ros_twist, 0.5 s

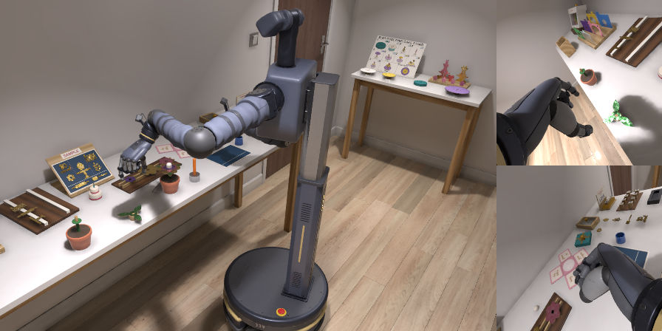R 423 -90 192, 87 10 -49, 4 -99 -13, 0, tips 21 44 81, 17 48 125, 7 44 75, -10 40 66, -22 39 59. L 470 453 217, 1 2 -100, -45 -89 -3, 48, tips 15 -4 124, 15 -90 126, 6 -43 74, -10 -40 66, -22 -39 59. Base. Camera -336 1563 1005, 27 -83 -49, -94 -34 4

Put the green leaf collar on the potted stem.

right_twist: {linear: {x: 0.000, y: 0.000, z: 0.000}, angular: {x: 0.00, y: 0.00, z: 0.00}}
right_gripper: {position: 0.000}
right_thumb: {thumb_x: 0.000, thumb_y: 0.000, thumb_z: 0.000}
right_index: {index_x: 0.000, index_y: 0.000, index_z: 0.000}
right_middle: {middle_x: 0.000, middle_y: 0.000, middle_z: 0.000}
right_ring: {ring_x: 0.000, ring_y: 0.000, ring_z: 0.000}
right_little: {little_x: 0.000, little_y: 0.000, little_z: 0.000}
left_twist: {linear: {x: 0.001, y: -0.004, z: -0.195}, angular: {x: 0.00, y: 0.00, z: 0.00}}
left_gripper: {position: 0.027}
left_thumb: {thumb_x: 0.000, thumb_y: -0.013, thumb_z: 0.000}
left_index: {index_x: 0.000, index_y: 0.019, index_z: 0.000}
left_middle: {middle_x: 0.000, middle_y: 0.000, middle_z: 0.000}
left_ring: {ring_x: 0.000, ring_y: 0.000, ring_z: 0.000}
left_little: {little_x: 0.000, little_y: 0.000, little_z: 0.000}
cmd_vel: {linear: {x: 0.000, y: 0.000}, angular: {z: 0.000}}
